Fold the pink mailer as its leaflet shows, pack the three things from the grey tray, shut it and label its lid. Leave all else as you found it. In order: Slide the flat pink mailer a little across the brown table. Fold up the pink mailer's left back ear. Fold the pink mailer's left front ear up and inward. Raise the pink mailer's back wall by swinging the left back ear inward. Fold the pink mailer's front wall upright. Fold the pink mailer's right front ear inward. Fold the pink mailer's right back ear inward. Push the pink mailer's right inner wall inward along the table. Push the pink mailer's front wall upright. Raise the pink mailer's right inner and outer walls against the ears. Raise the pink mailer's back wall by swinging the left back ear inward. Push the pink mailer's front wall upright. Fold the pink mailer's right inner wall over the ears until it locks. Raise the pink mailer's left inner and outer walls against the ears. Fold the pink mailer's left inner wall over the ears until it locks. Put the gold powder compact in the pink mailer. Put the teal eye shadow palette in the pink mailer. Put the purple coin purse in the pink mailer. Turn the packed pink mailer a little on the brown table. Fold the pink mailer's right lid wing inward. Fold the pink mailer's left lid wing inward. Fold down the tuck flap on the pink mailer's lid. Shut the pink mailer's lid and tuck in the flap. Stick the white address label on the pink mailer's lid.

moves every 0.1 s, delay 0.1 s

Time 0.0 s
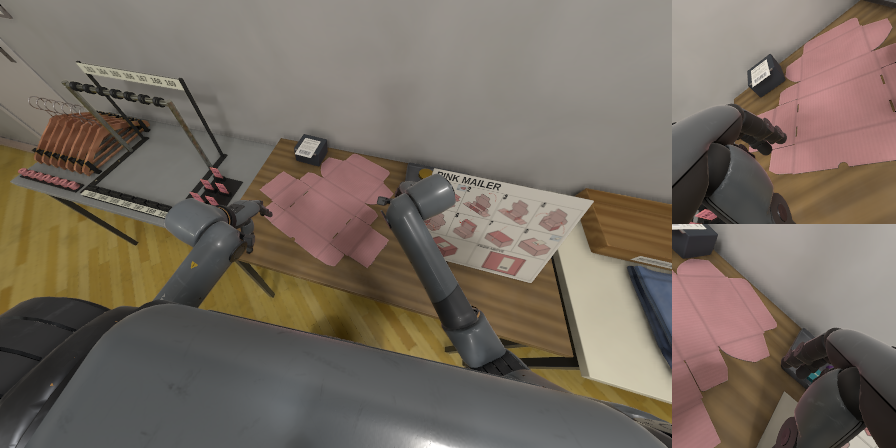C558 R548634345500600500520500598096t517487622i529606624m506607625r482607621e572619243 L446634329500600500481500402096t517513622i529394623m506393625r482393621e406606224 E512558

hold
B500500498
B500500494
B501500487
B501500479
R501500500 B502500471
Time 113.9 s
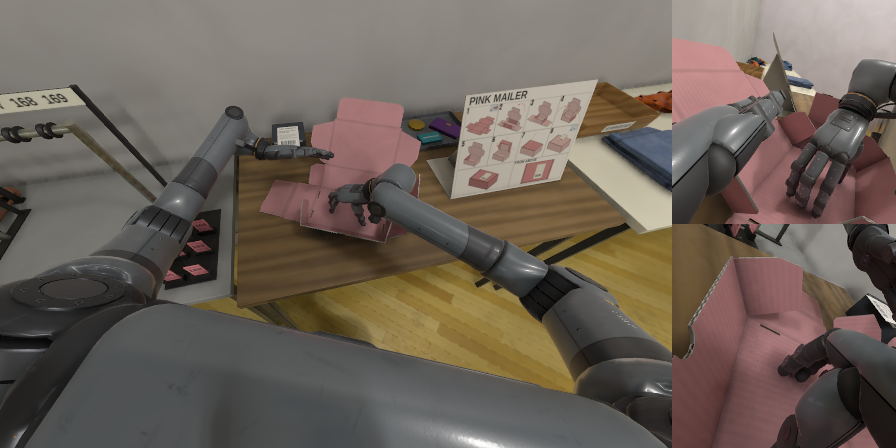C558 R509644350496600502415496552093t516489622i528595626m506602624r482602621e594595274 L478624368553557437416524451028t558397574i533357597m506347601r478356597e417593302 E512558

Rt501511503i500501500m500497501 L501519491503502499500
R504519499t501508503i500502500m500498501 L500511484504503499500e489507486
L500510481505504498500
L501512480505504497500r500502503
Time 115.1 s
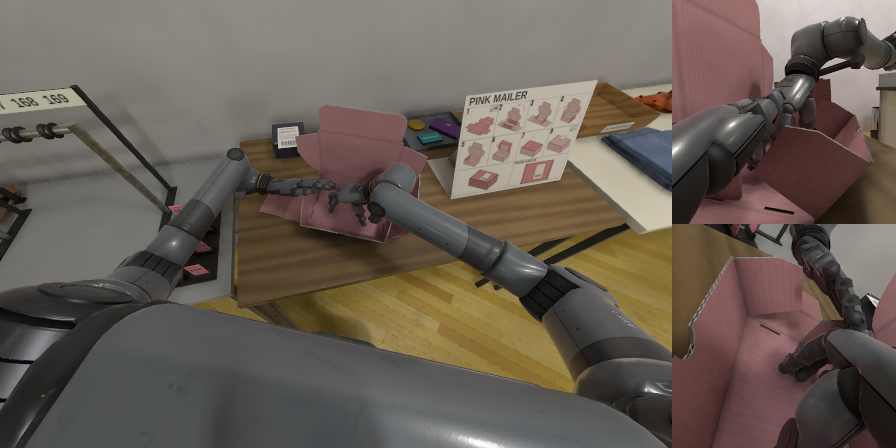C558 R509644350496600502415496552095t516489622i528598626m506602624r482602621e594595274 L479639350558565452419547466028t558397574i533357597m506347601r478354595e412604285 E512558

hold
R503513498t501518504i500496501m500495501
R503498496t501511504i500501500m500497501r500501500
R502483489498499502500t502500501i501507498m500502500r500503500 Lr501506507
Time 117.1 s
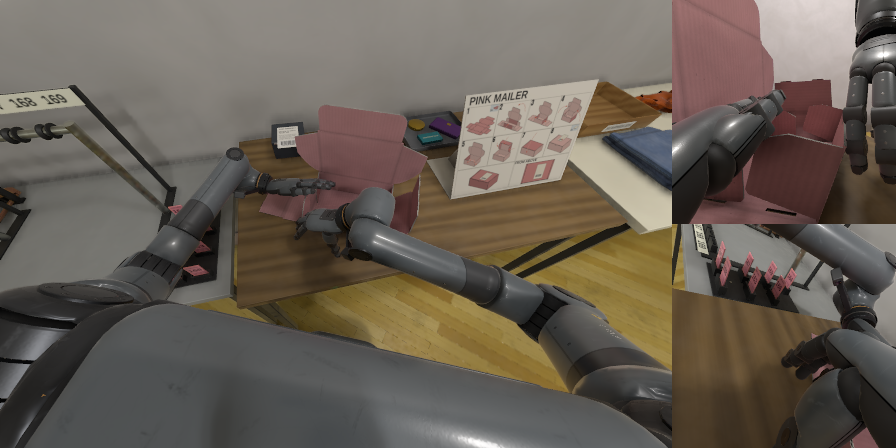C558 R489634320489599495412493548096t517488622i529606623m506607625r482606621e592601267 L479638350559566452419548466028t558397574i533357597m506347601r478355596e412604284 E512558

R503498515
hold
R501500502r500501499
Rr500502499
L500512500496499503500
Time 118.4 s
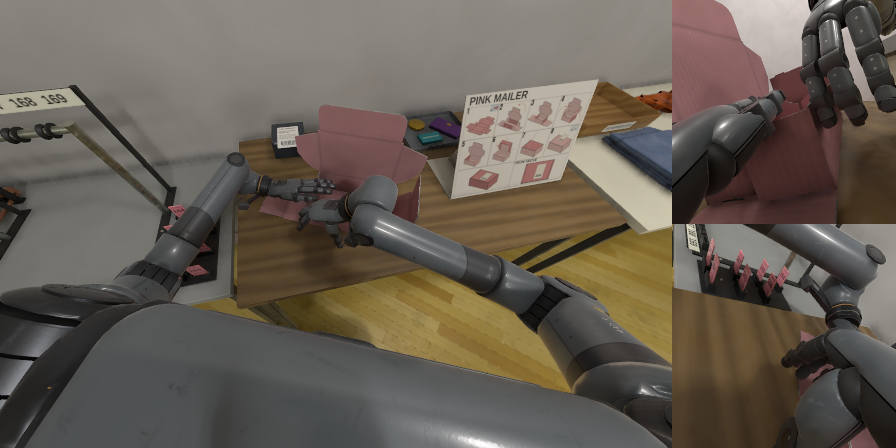C558 R490632325489599495412493548096t517488622i529606623m506607625r482607621e592599270 L480644354558578478419555481028t558397574i533357597m506347601r478355597e412606279 E512558

L500512503502500503500r501508508
Rr500501499 Lr501508508
Lt501500500
Rr500499500 Lr501505505
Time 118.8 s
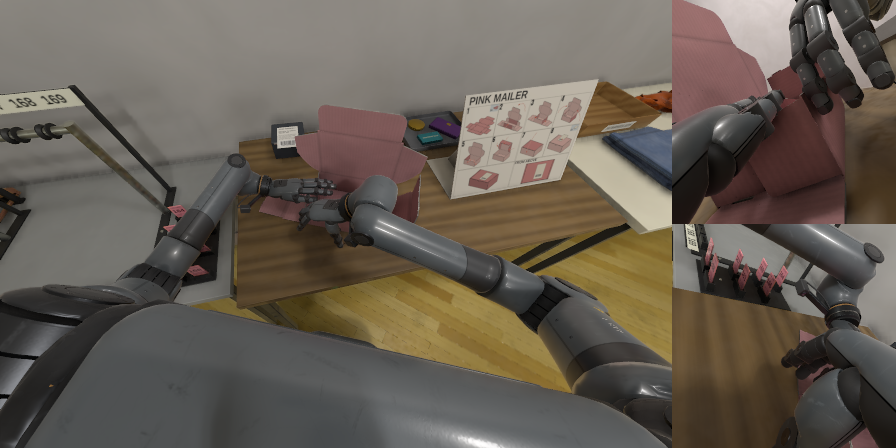C558 R490632325489599495413493548096t517488622i529606623m506607625r482608620e592599270 L480644356558580486419556486028t557396574i533357597m506347601r479359601e412607279 E512558

R502497498 L499513500r501504504
R509488490 L499514500t502501500
R520482485499499502500 L500514501r501503503
R535482486498497503500 L500515501t501501500r500502502
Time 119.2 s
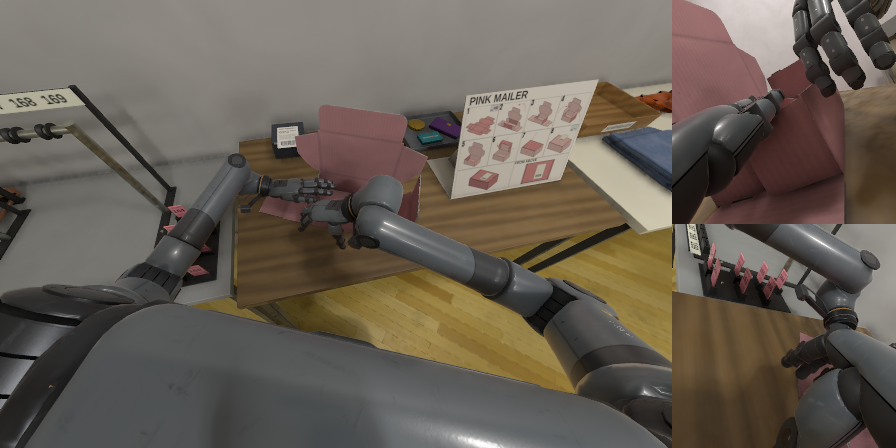C558 R493629322488599495413492548096t517488622i529606623m506607625r482608620e594598269 L480645356558580486419557487028t558396574i533357597m506347601r478359600e412607279 E512558

R547484490498496504500 Lr500502502
R553486493499496506500 L499516500r500502502
R554487495500497508500 L499516500t500500501
R555489497502498510500 Lt501501501
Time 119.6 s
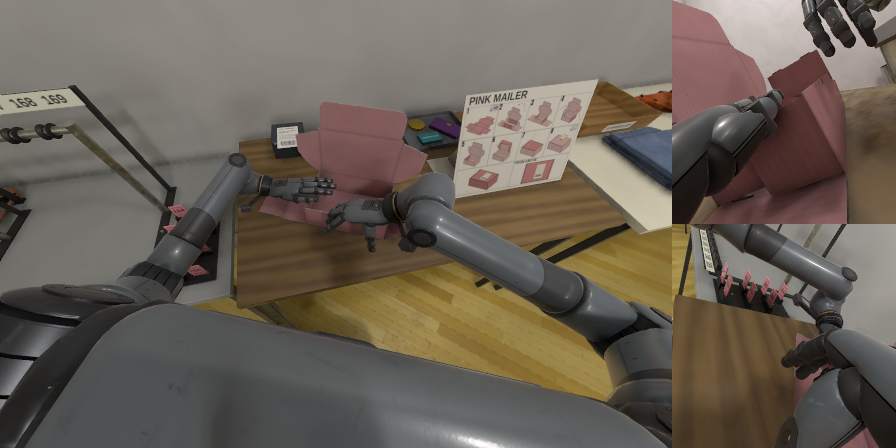C558 R513621317481598494411486543096t517488622i529606623m506607625r482608621e610591257 L480645357558580486419557486028t557396573i533357597m506347601r478356597e412607280 E512558

R555492500505498513500 Lr501504505
R554495502507499515500 L499516500t501501501
R551497505507500516500e509492455 Lt500501501
R547499507507500517500 Lt502501501
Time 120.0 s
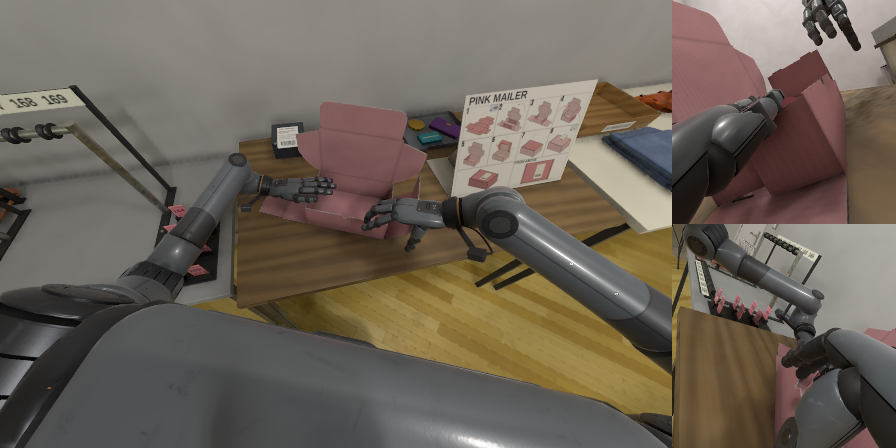C558 R535617316463593502415465539096t517488622i529606623m506607625r482608621e622580237 L480645357558580486419556486028t558397573i533357597m506347601r478355596e412607280 E512558

R544500508508500517500 L499517500t500501501r501505506
R543501508509500516500 Lt500500501
R539502512509500516500 Lt500501501r501506507
R532504523509499516500 Lt500500501
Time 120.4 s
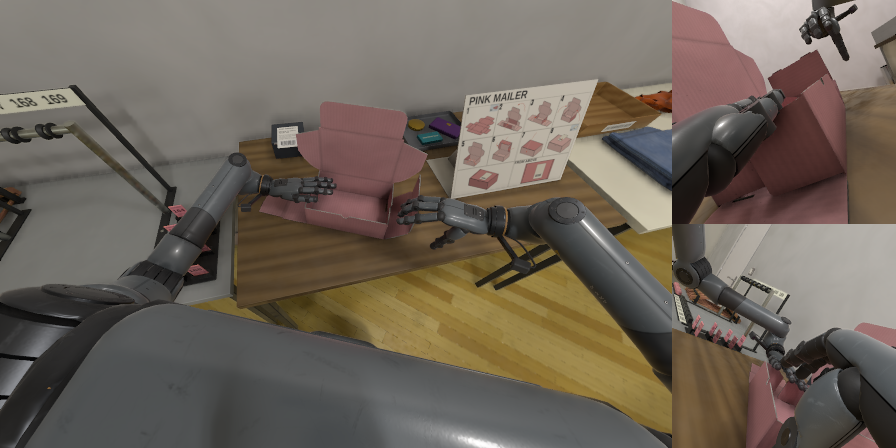C558 R553616318442580513426441533096t517488622i529606623m506607625r482608621e620585223 L480645357558580486419556486028t558397574i533357597m506347601r478355596e412607280 E512558

R520507536509499514500 Lt500501501
R505509548508498510500e482524542
R493511551507497507500e482517549
R486513546505498505500 Lt500500501
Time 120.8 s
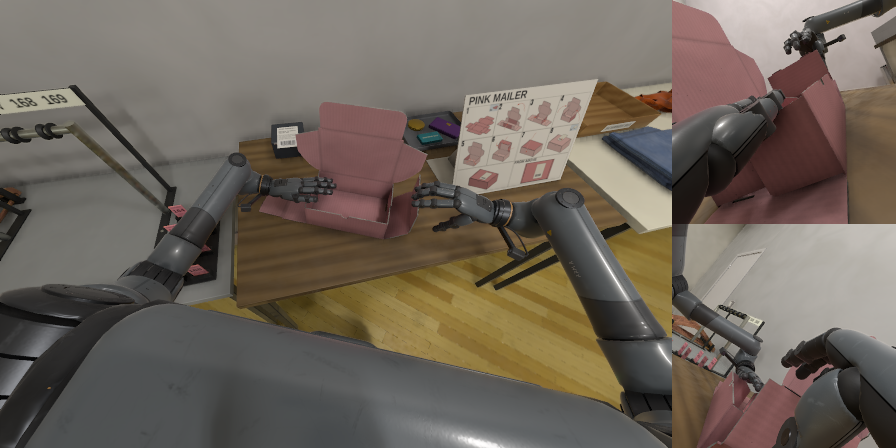C558 R559618333427566521438425522096t517488622i529606623m506607625r482608621e612597232 L480644357558580486419557486028t558397574i533357597m506347601r478356597e412607280 E512558

R482513535504499503500 Lt500500501
R478508522
R477503512t500501500i500497501r500497500
R483499507500501502500t500505502i500495502m500499500 Lt499500501
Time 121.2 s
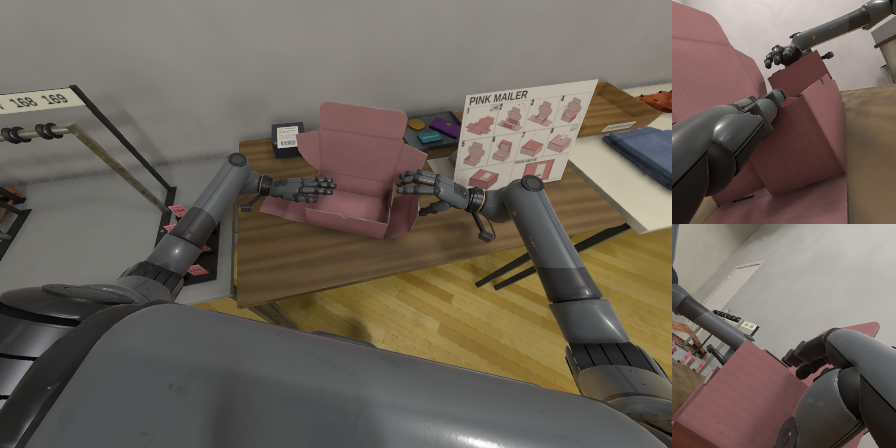C558 R550621345424561522441421517096t517488622i529606623m506607625r482608621e604602247 L480645357558580486419557486029t559397574i533357597m506347601r478356597e412607280 E512558

R488496506501500504500t500499500m500497500r500495500
R492495505501500504500t500504501m500496499
R491496505501500505500t500504501i500497500m500497500r500495500 Lt498500501
R489498505501500507500m500496500
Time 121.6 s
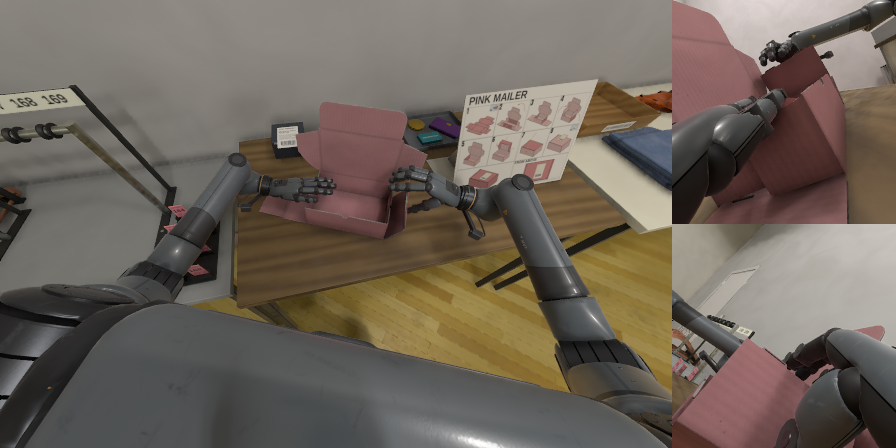C558 R545619346421557524445418515096t517489622i529601625m506603625r482602621e602603248 L480645357558580486419557486029t559397574i533357597m506347601r478356597e412607280 E512558

R488500506502500508500t500510502i500498500m500499500r500496500 Lt499500501r501506506
R487502507502500508500t500509502i500499501 Lt499500501
R488502506501500507500t500509501i500498501m500499500r500497500 Lr501505506
R493501505e497502502 Lt499500501r501505506
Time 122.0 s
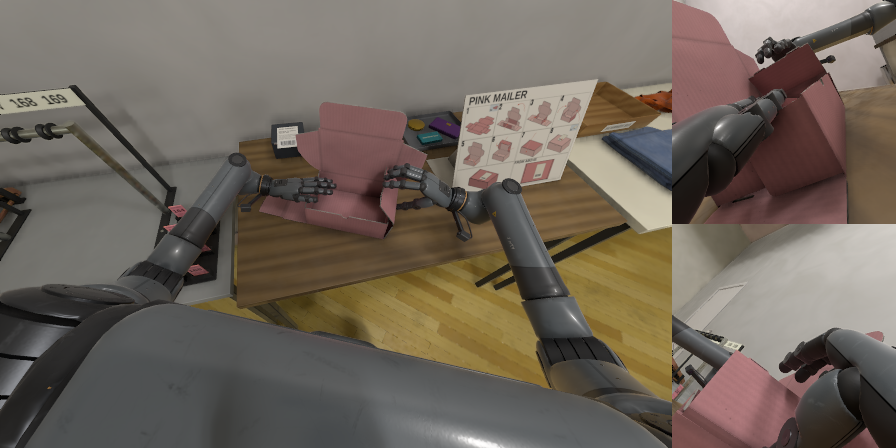C558 R540618347415547525455412513086t517497624i528599625m506602625r483598621e597607249 L480645357558580486419557486029t559397574i533357597m506347601r478358599e412607280 E512558

Rt500505500i500498500e501499500 Lt500501501r501505506
R500502503500500500500t500505501i500498500m500498500 Lr501505506
R499502503t500507501i500497500m500498500 Lt500500501r501504505
Rt500507501i500497500m500497500r500498501 Lt499500501
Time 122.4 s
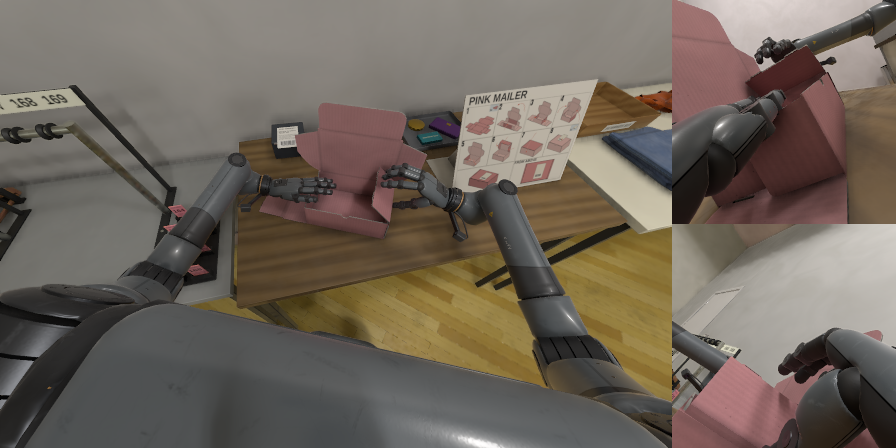C558 R539618347415546525456411512080t516501624i528596626m506600625r483597621e596607250 L480644357558580486419557486028t558397574i533357597m506347601r478356597e412607280 E512558

R499503504499499498500t501508500i500497500 Lr501504505
R499505505499499496500t501508500i500498500m500498500 Lt499500500r501506506
R499505505499498495500t501509500i500497500m500498500r500498500 Lr501506507
R498505504499498495500t500510500i500496500m500496500r500497500 Lt499500500
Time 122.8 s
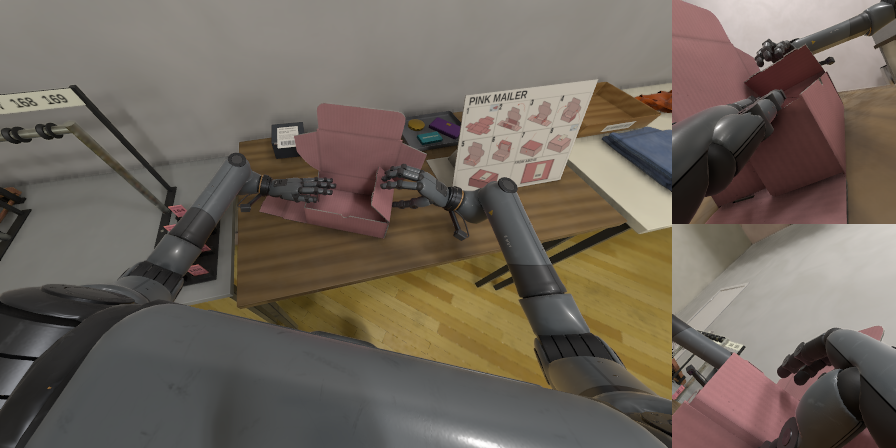C558 R539619348416549524452413512072t517506625i528592626m506597625r483595621e597607251 L480644357558580486419557487028t558397574i533357597m506347601r478356597e412607280 E512558

R498505504499498495500t500510499i500495500m500495500r500496500
R499505504499498496500t500511499i500494500m500495500r500496500 Lt499500501r501506506
R499505505499498497500t500507499m500496500r500496500 Lt499500501
R499505504500499498500t500502499i500498499m500496500r501494500
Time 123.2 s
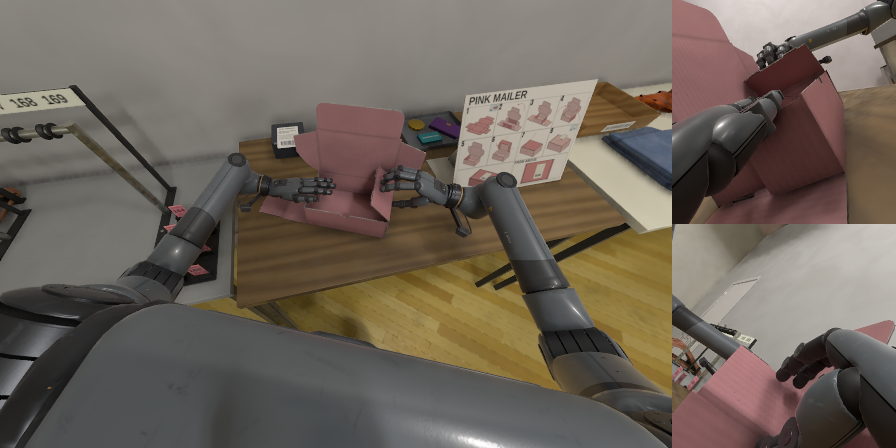C558 R539620348419555521446416512058t518514624i527586626m506592625r484590621e598605252 L480645357558580486419557487028t557396574i533357597m506347601r478356597e412607280 E512558

R500505503t499500500r501494500 Lt500501501
R500505503t499502500i500498499m500496500r501494500 Lt500501501r501504504
R500505504t499504500i500497500m500496500r500495500 Lt501501501
R499505504499500496500i500497500 Lt499500501r501504505
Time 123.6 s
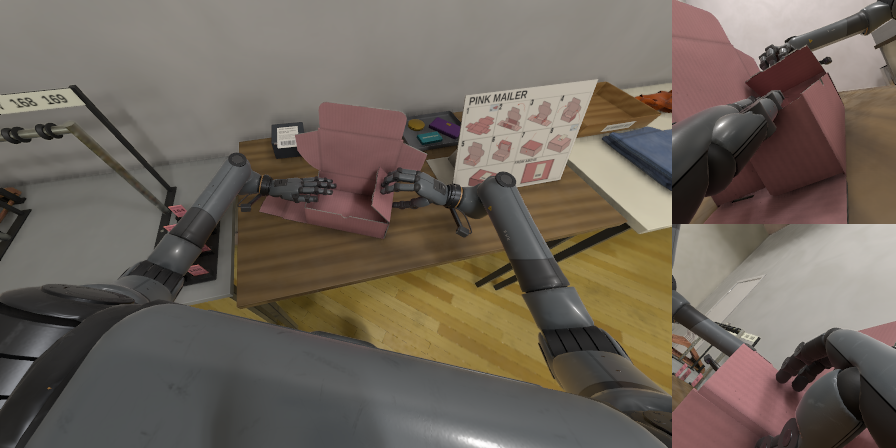C558 R539621348420556521445417511056t518513624i527584625m506588625r484584621e598605253 L480645357558580486419557486028t557397574i533357597m506347601r478358598e412607280 E512558

R496504504499500489500t499505500i500497500m500497500r500497500 Lr501504505
R493504504498501484500t499497500i500499500m500496500r500500499e515487502 Lt499500501r501504505
R492505505498501482500t499496500r500501500e517484503 Lt500500501r501503504
R492507505498501482500t499498500m500497500r500501500 Lt501501500
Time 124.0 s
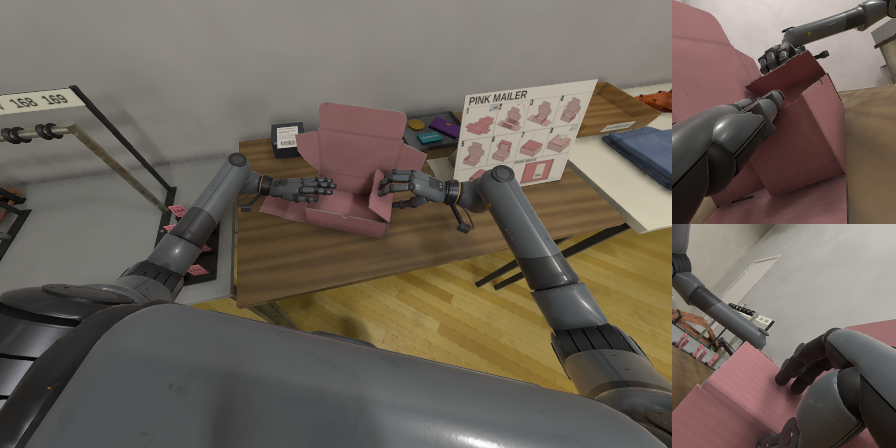C558 R538623348431569520432428513051t517514624i527581625m506583625r484581621e602602253 L480645357558580486419556486028t557397574i533357597m506347601r478356598e412607280 E512558

R492508505498501481500t500499500
R493508505498501481500t500501500r500497500 Lt500501500
R494507505498502482500t501507499i500496499m500498499r501494500 Lt497499501
R495508505498502482500 Lt495498501
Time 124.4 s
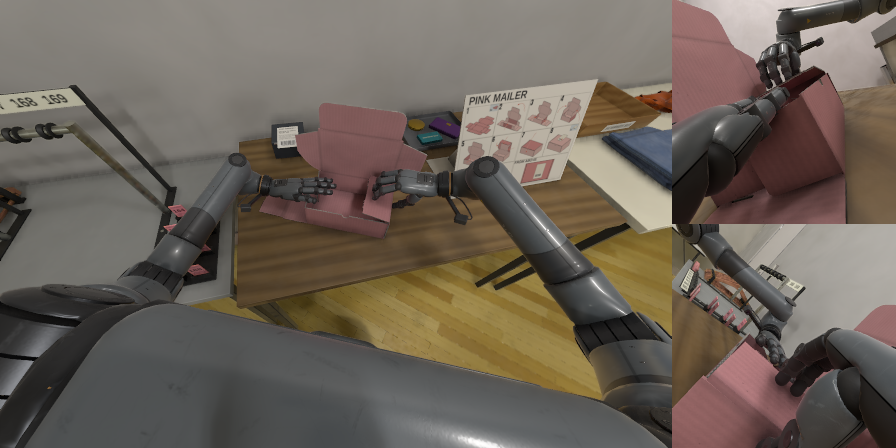C558 R536625349452586519415450515053t517512624i527581625m506581625r484580621e607595256 L480645357558580486419557486029t560397574i533357597m506347601r478355596e412607280 E512558

R495508505498502481500
R495508505498502482500i500497500m500499500
R495508505498502482500
R495508505498503482500 Lt500500501r501505506
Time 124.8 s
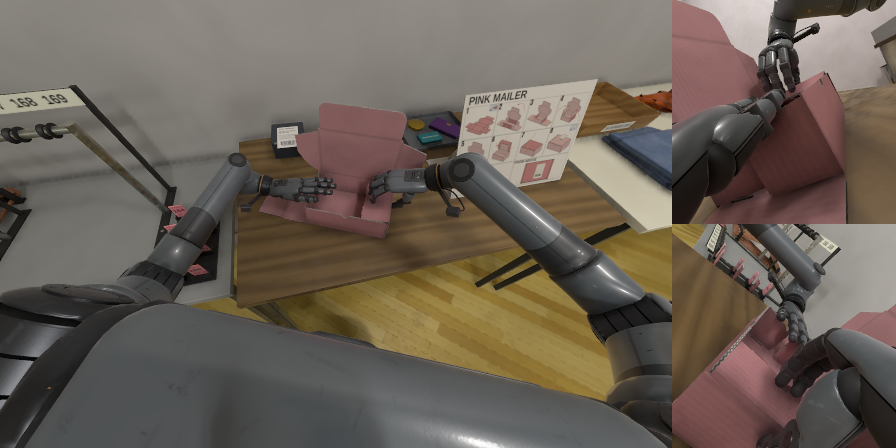C558 R536627350478596518405474519047t517515623i526578624m506580624r485576621e610588261 L480645357558580486419557486028t558397574i533357597m506347601r478355596e412607280 E512558

R495509505497503481500t500507500i500496500m500498500r500498500
R496510505498503481500t500508500m500497500 Lt498500501
R497511505499503482500t500510499i500495500r500498500
R497511505500503482500t500511499i500495500m500497500r500498500 Lt499500501
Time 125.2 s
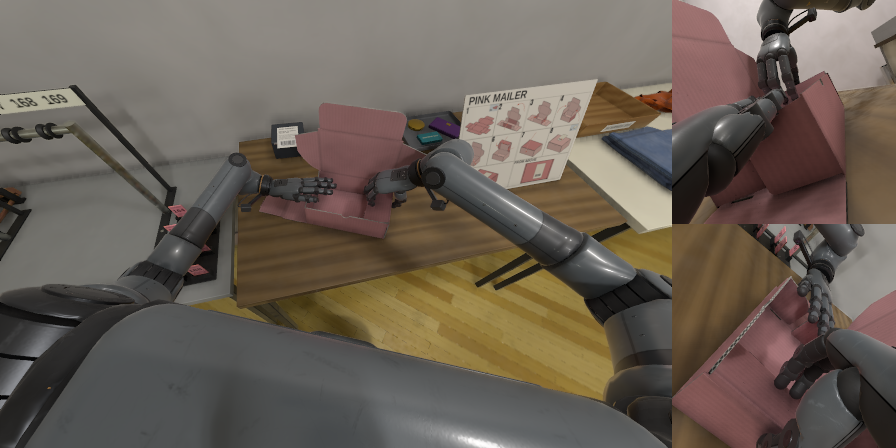C558 R535630350506599516403502524044t517516623i526576624m506577624r485574621e609584268 L480644357558580486419556486028t558397574i533357597m506347601r478355596e412607280 E512558

R498511505500503482500t500512498i500494499m500497500r500497500 Lt499500501
R498510505500503484500t501513498i500494499m500497500
Rt501515498m500497500r500498500 Lt499500501
R498506504499500497500t501516498i500495500m500497500r500498500
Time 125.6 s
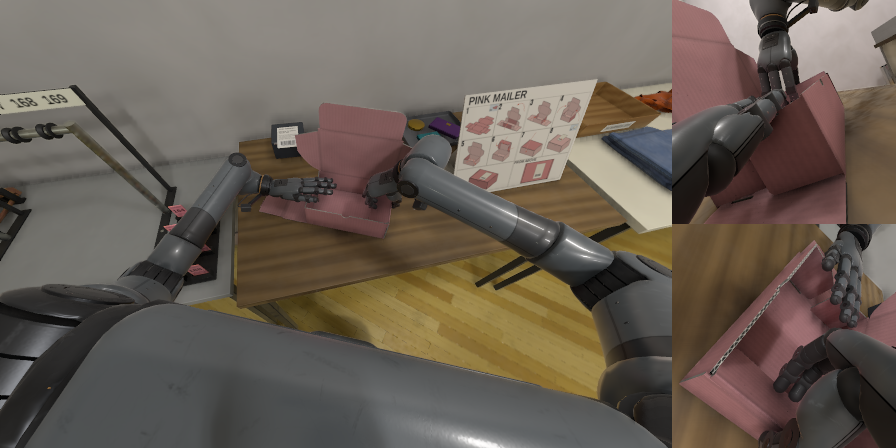C558 R536632351529594516407524529037t517519623i526572624m506574624r485572621e605582274 L480644357558580486419556486028t559397574i533357597m506347601r478355596e412607280 E512558

Rt501517497i500495499m500497499r500498500 Lr501506506
R498505504t501518497i500493499m500497500r500498500
Rt501514498i500495499m500499500 Lr501506506
Rt500510499i500499500m500501501 Lt500500501
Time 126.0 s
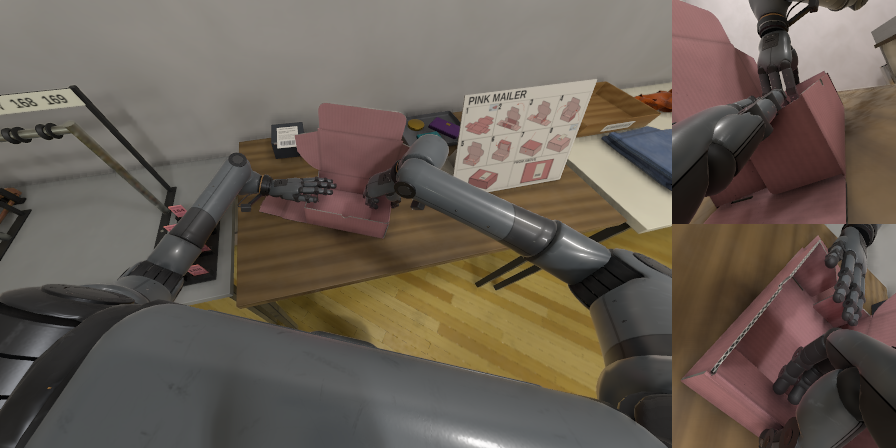C558 R536632351530594516407525529033t517521623i526569624m506570623r485569621e604582275 L480644357558580486419556486028t559397574i533357597m506347601r478357599e412607280 E512558

Rt500507499i500501500 Lr501505504
R498506504500500498500t500510498
R499509505502501493500t500512498i500499500
R500511506503503489500t501518496i500496499m500498499 Lt499500501
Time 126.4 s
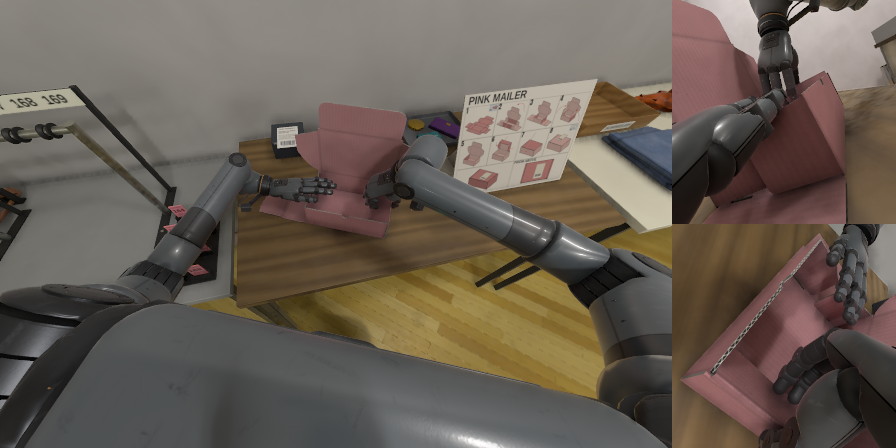C558 R536632351533593517408527529034t517520623i526570624m506572624r485569621e604582275 L480644357558580485418556486029t559397574i533357597m506347601r479360600e412607281 E512558

R501512506505503488500t502524493i499491498m500496498 Lt498500500r501502503
R501512506507501492500t502524493i499491498 Lr501501502
R502512505511498499500t503524494i499489498m500495499r500498500e507505488 Lt497500501
R503513505515496504500t504524494i499489498e514507478 Lt497500501
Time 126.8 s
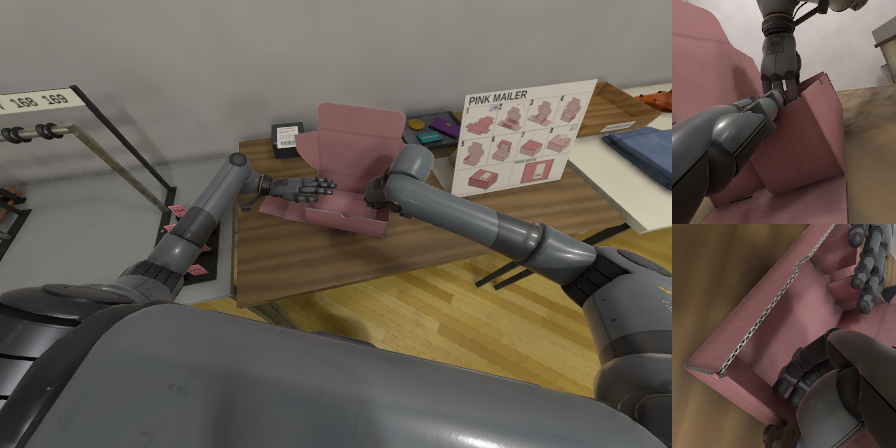C558 R538634352545586525413535535025t516525622i525567623m506568622r485569621e603583276 L480645357558580485418556486028t557396573i533357597m506347601r478358599e412607281 E512558

R504513505516495507500t504525493i499489498m500496500r500497500 Lt499500501r501503504
R504513506514494508500t504526492i499488497m500496500r500496500 Lt499500501r501502503
R504513506513494509500t504526491i499488496m500495499r500496500
R504513507513493509500t504522493i499489497m500497500r500496500 Lr501502503
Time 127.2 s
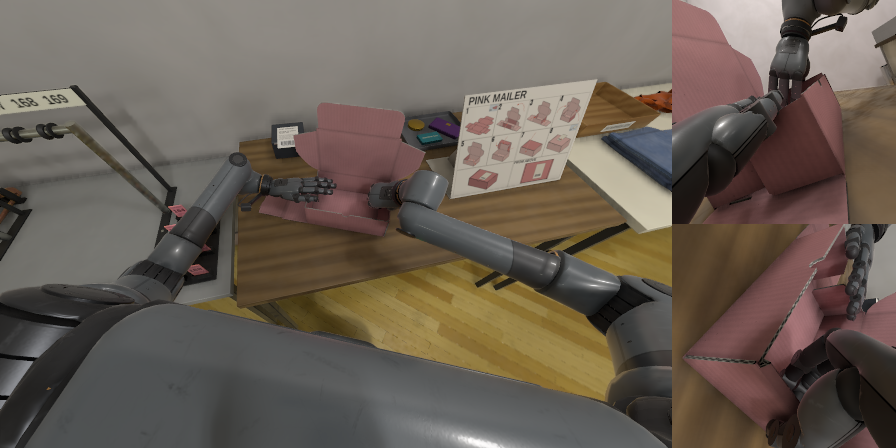C558 R539636353533582548408517534016t515531622i525563623m506563622r486565621e609585266 L480645358558580485418556486028t556396574i533357597m506347601r478357598e412607281 E512558

R504513507514493510500t505517495i499493499m500499500r500498500 L499515500r501502503
R504514507513493510500t505514496i500495499m500500501 L499513501r501502503
R505514506511494509500t506511497i500497499m500501500 L499512501r501503504
R505513506508496506500t506516496i500494499m500499500 L499511500
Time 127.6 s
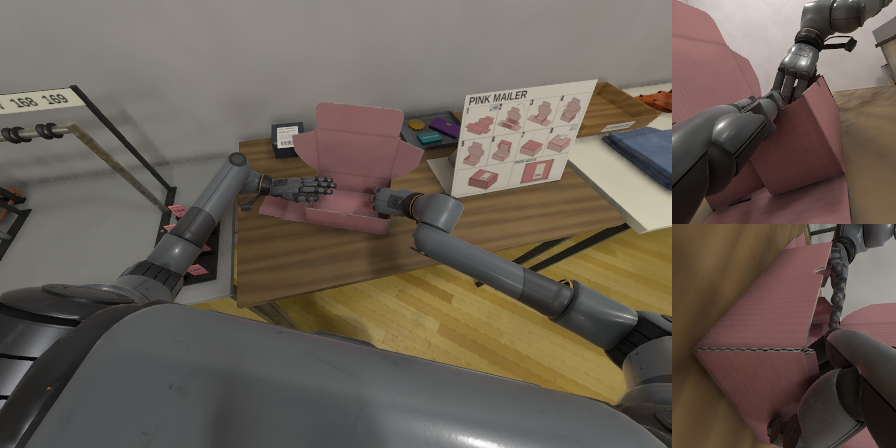C558 R539637354515573566403497526014t515532622i525562623m506562623r486562621e613589254 L480644357558580485418556485028t556396574i533357597m506347601r478355596e412607281 E512558

R504511506504498503500t505517495i499492498m500498499
R503509505t505523491i499488496m500495498 Lr501504505
Rt506525490i499486495m500494498
R503508505t506527489i499484495m500492498r500499500
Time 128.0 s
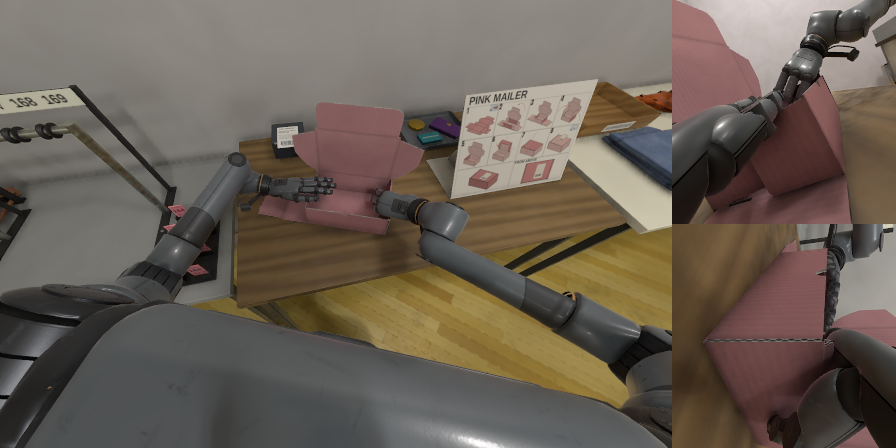C558 R540638354510570571403491522012t516534621i525562623m506562623r486562621e613591249 L480644357558581486418556485028t556397574i533357597m506347601r478354595e412607280 E512558

Rm500492497r500498500 L500511500r501505506
Ri499484495r500497500 Lr501505506
R503507504r500494498 Lr501505506
R503508504t507525489r500494498 Lt500499500r501505506
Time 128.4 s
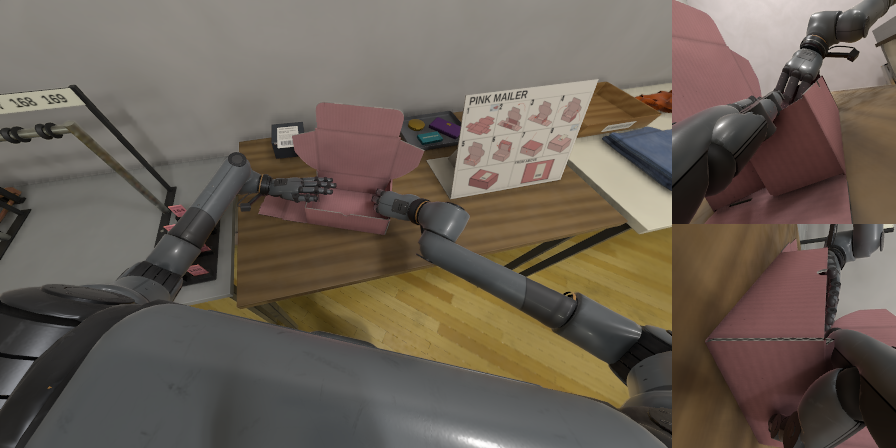C558 R540638354510570571403491522009t515535621i525561623m506561623r486562622e613591249 L480644357558580486418556485028t556397574i533357597m506347601r478355596e412607280 E512558

R503510504499501499500
R503513504499501498500 Lt501500499
R504517504498501498500 Lt501501500
R504520504 Lr501506506
